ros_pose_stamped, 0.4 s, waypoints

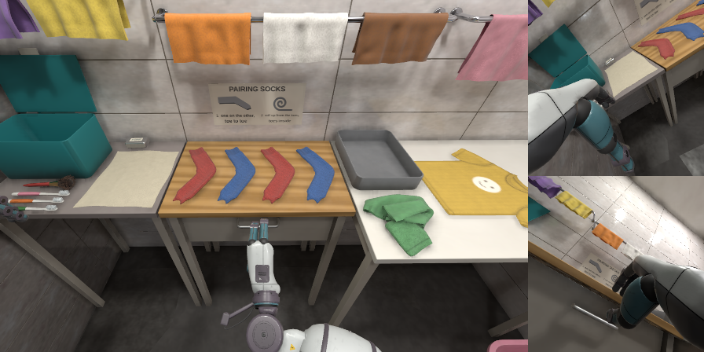R 621 15 813, 92 0 -39, 39 -1 92, 41, tips 21 27 153, 30 89 154, 6 89 154. L 495 583 974, 0 0 -100, -100 0 0, 119, tips 21 14 152, 30 -130 154, 6 -130 154. Base. Head 0 42. Camera 213 0 1417, 74 0 -67, 0 -100 0
right_pose: {position: {x: 0.6209, y: 0.0155, z: 0.8132}, orientation: {x: 0.592, y: 0.587, z: 0.392, w: 0.389}}
right_gripper: {position: 0.0410}
right_thumb: {thumb_x: 0.0215, thumb_y: 0.0272, thumb_z: 0.1530}
right_index: {index_x: 0.0297, index_y: 0.0885, index_z: 0.1545}
right_middle: {middle_x: 0.0060, middle_y: 0.0886, middle_z: 0.1544}
left_pose: {position: {x: 0.4946, y: 0.5826, z: 0.9741}, orientation: {x: -0.707, y: 0.707, z: 0.000, w: 0.000}}
left_gripper: {position: 0.1190}
left_thumb: {thumb_x: 0.0214, thumb_y: 0.0136, thumb_z: 0.1519}
left_index: {index_x: 0.0299, index_y: -0.1296, index_z: 0.1536}
left_middle: {middle_x: 0.0058, middle_y: -0.1301, middle_z: 0.1545}
base: {forward: 0.0000, left: 0.0000, turn_left: 0.000}
head: {pan: 0.000, tilt: 0.731}

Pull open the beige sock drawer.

right_pose: {position: {x: 0.6211, y: 0.0159, z: 0.8041}, orientation: {x: 0.582, y: 0.577, z: 0.407, w: 0.404}}
right_thumb: {thumb_x: 0.0216, thumb_y: 0.0274, thumb_z: 0.1532}
right_index: {index_x: 0.0296, index_y: 0.0883, index_z: 0.1544}
right_middle: {middle_x: 0.0060, middle_y: 0.0880, middle_z: 0.1540}
left_pose: {position: {x: 0.4947, y: 0.5826, z: 0.9739}, orientation: {x: -0.707, y: 0.707, z: 0.000, w: 0.000}}
left_thumb: {thumb_x: 0.0214, thumb_y: 0.0135, thumb_z: 0.1519}
base: {forward: -0.0001, left: 0.0000, turn_left: 0.000}
